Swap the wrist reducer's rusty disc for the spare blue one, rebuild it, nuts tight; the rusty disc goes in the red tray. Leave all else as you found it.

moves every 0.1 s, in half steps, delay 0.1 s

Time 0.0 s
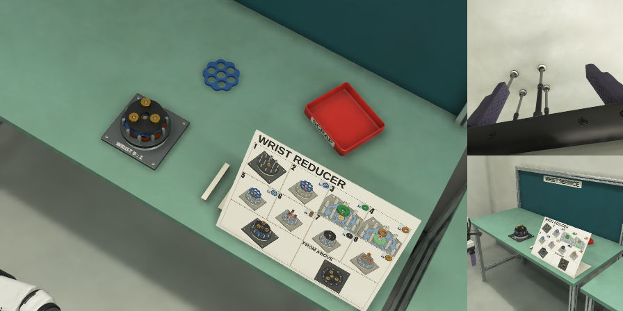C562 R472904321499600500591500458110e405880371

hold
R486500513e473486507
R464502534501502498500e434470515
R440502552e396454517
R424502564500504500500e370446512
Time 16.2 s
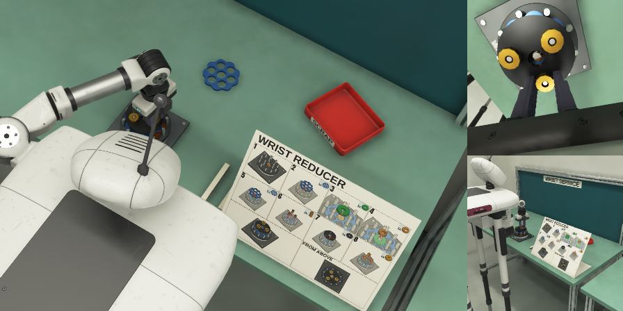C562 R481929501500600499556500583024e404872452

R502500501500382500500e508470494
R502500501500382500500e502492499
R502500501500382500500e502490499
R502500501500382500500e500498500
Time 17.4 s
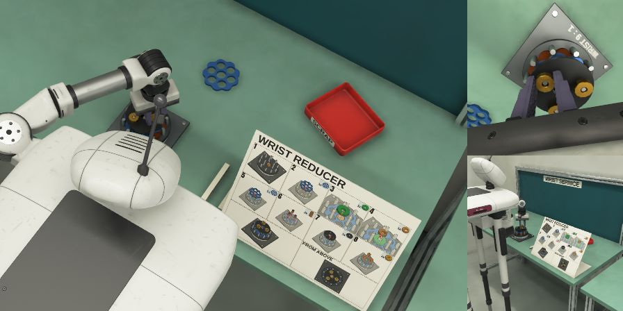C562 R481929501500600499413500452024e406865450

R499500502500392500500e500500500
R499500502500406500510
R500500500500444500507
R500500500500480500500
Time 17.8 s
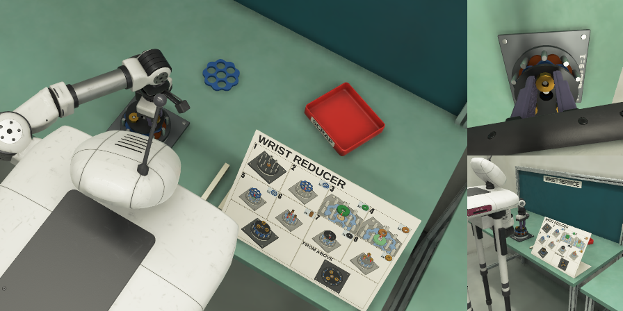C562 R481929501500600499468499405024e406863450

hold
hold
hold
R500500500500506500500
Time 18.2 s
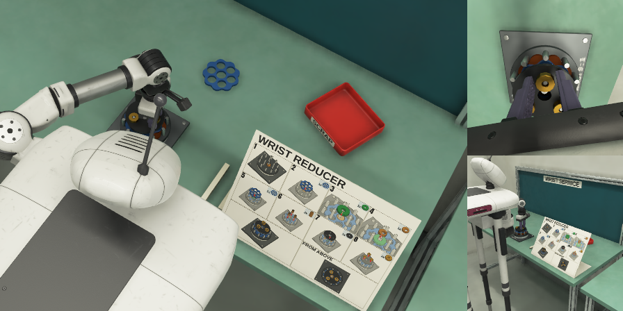C562 R481929501500600499472499404031e407862449

R500500500500540500500
R500500500500576500500e491536510
R499500502500600500500
R499500502500614500500
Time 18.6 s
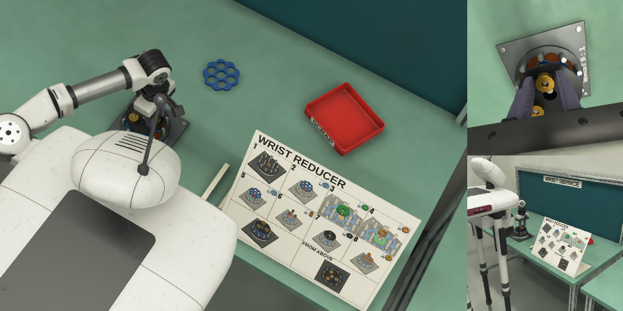C562 R481929501500600499437499422031e406866450

R500500500500618500500
R500500500500618500500
R500500500500618500500
R500502500500618500500e497542512
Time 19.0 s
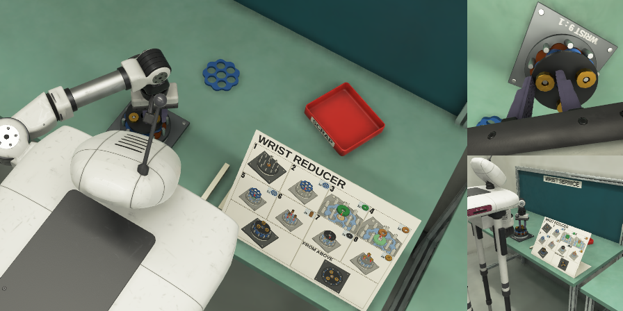C562 R481929501500600499400500499031e404874453

R500500500500618500500
R500500500500618500500
R500500500500618500500e498502499
R500500500500618500500
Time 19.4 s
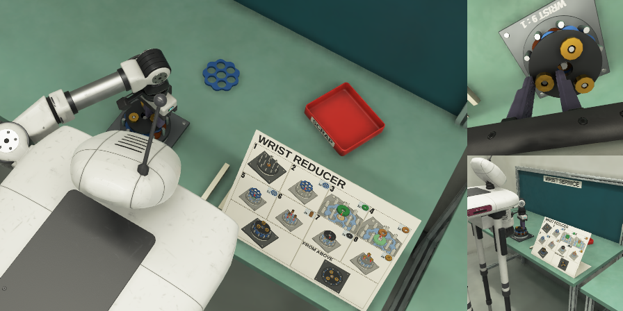C562 R481929501500600499436501577031e404883455

R500500500500618500500e499508502
R500502500500618500500e501494498
R500500500500618500500
R500498500500618500500e499506502
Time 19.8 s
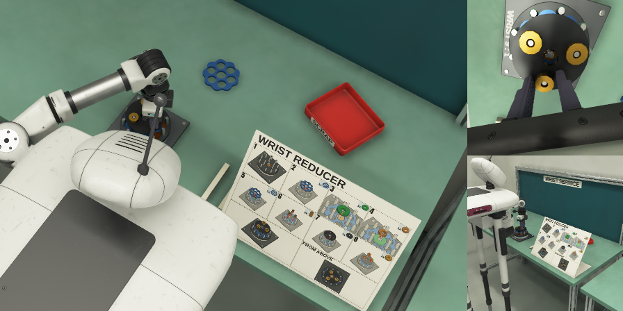C562 R481929501500600499519501598031e404882455

R500500500500618500500e501492498
R500500500500618500500
R501500498500618500500e501506502
R500500500500618500500e501490498
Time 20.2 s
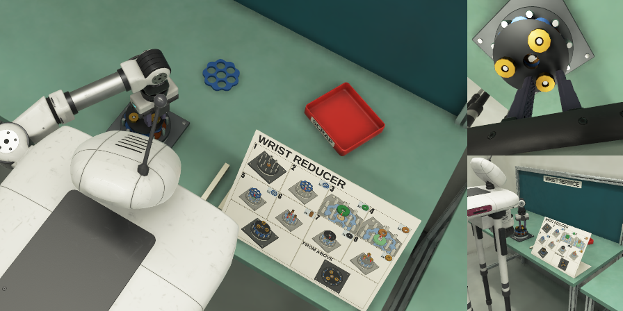C562 R481929501500600499588500547031e404883455

R500500500500610500500
R500500500500592500469
R500502500500556500500
hold
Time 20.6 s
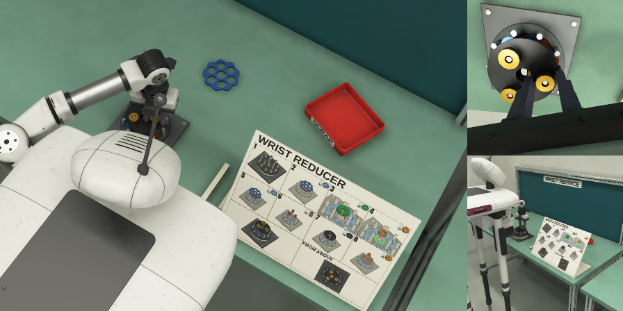C562 R481929501500600499597499475031e404884455

hold
hold
hold
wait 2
R500498500500460500500
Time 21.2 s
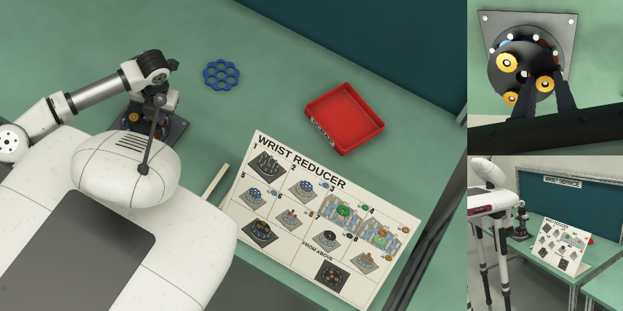C562 R481929501500600499596500472024e404885455

R500498500500420500500
R500498500500398500500
R500498500500388500500
R500498500500382500500e503456488
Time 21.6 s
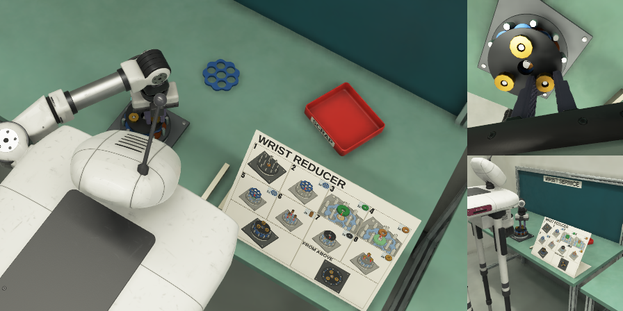C562 R481929501500600499595500531024e404881454

R500498500500382500500
R500498500500382500500
R500498500500382500500
R500498500500382500500
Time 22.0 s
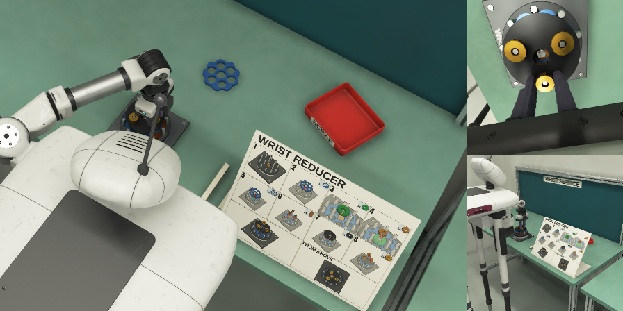C562 R481929501500600500536500593024e404872452

R502498501500382500500
R500498500500382500500e507482498
R500498500500382500500e502492499
R500498500500380500500e499506502
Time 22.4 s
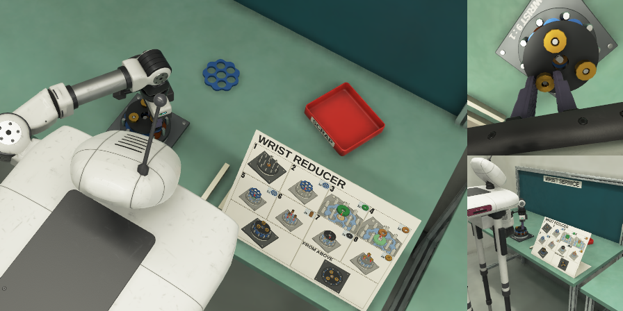C562 R481929501500600499460500592024e406865450

R502498501500380500500
R502498501500382500500e499502502
R500498500500382500500e500500500
R500498500500382500500e499504502
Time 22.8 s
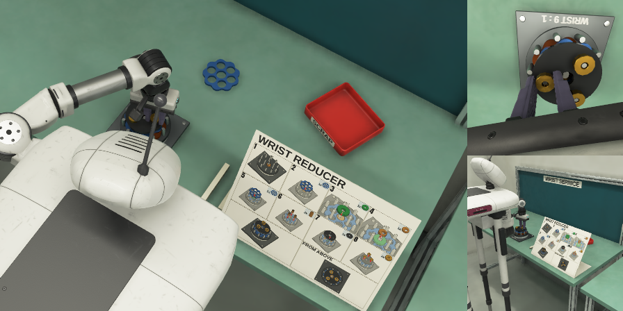C562 R481929501500600499401500516024e406865450

R500498500500382500500e500498500
R500498500500382500500e499504502
R500498500500382500500e501496498
R500498500500392500500e503490497
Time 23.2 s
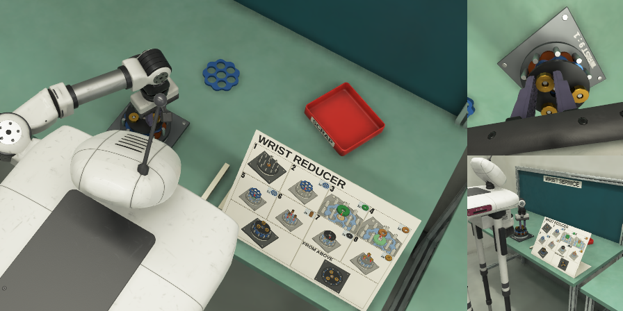C562 R481929501500600499425499434024e406865450

R500498500500408500510e499506502
R500498500500444500507
R500498500500480500500
hold
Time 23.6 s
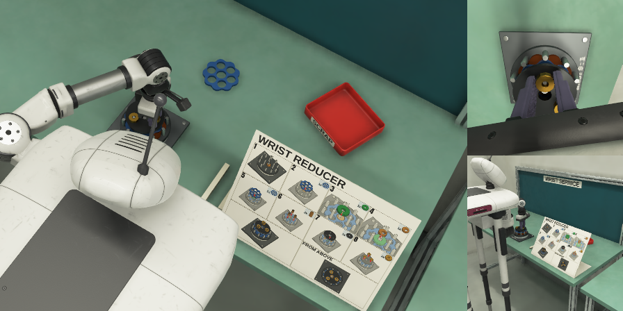C562 R481929501500600499471499404024e406866450

R500500500500500500500
R500500500
R500500500500506500500
R500500500500540500500e496522507
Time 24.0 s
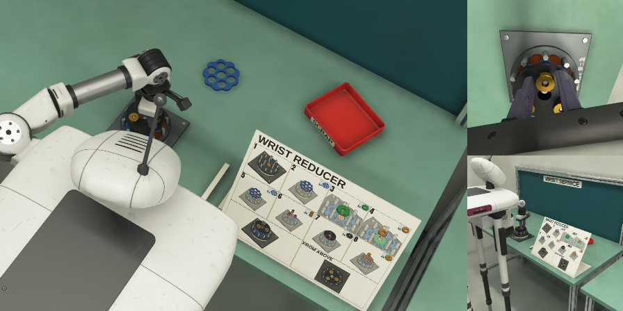C562 R481929501500600499471499404031e406865450

R500500500500576500500
R500500500500600500500
R500500500500614500500
R500500500500618500500
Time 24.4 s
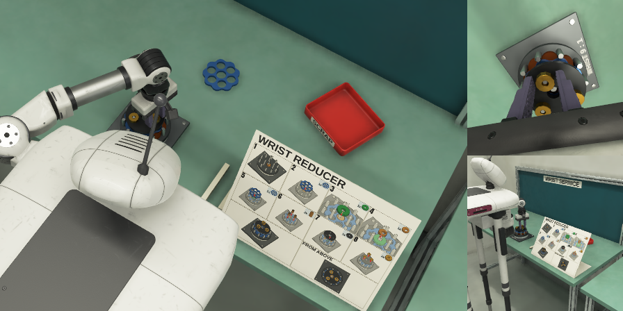C562 R481928501500600499422500437031e405871452

R500502500500618500500
R500502500500618500500e497544512
R500500500500618500500
R500500500500618500500e500520506
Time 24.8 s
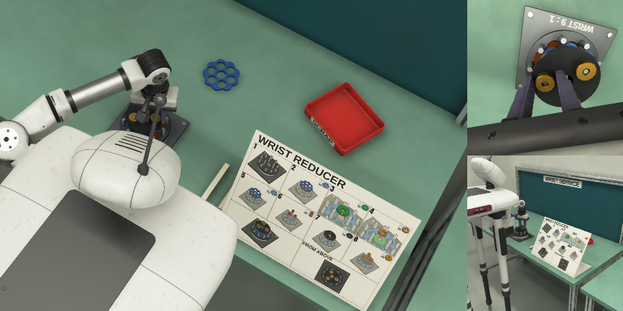C562 R481929501500600499402500521031e404880454

R500500500500618500500e500498500
R500500500500618500500
R500500500500618500500e500500500
R500500500500618500500e501492498
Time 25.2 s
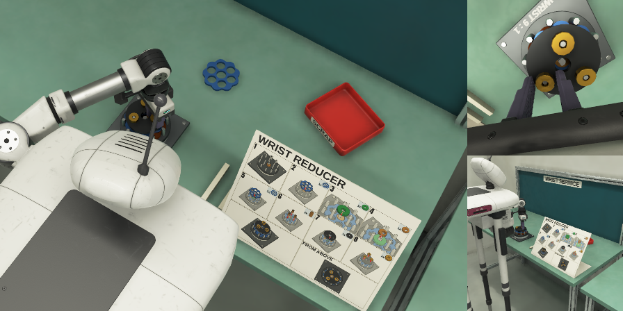C562 R481929501500600499455501589031e404883455

R500500500500618500500
R500500500500618500500e500500500
R500500500500618500500e501492498
R500500500500618500500
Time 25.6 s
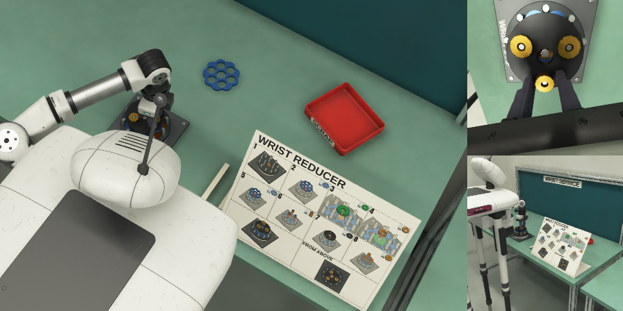C562 R481929501500600499540501592031e404883455

R500500500500618500500e502498501
R500500500500618500500e501492498
R500500500500618500500e500500500
R500500500500610500500e501492498
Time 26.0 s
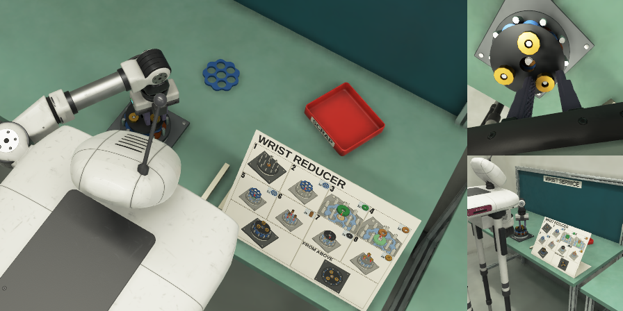C562 R481929501500600499596500527031e404882455

R500500500500594500469
R500500500500556500500
R500500500
hold
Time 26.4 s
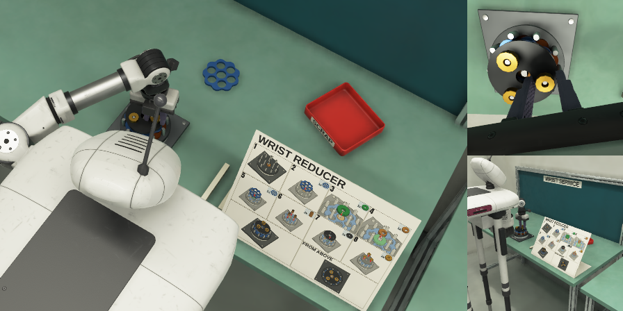C562 R481929501500600499596499471029e404883455

hold
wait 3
R500498500500460500500
R500498500500420500500e502468492
R500498500500398500500
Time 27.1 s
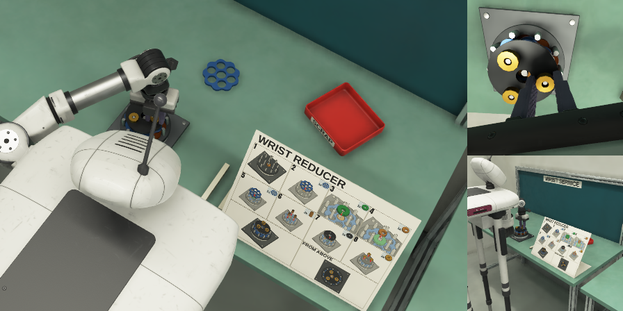C562 R481929501500600499599500483024e404882455

R500498500500388500500
R500498500500382500500
R500498500500382500500
R500498500500382500500
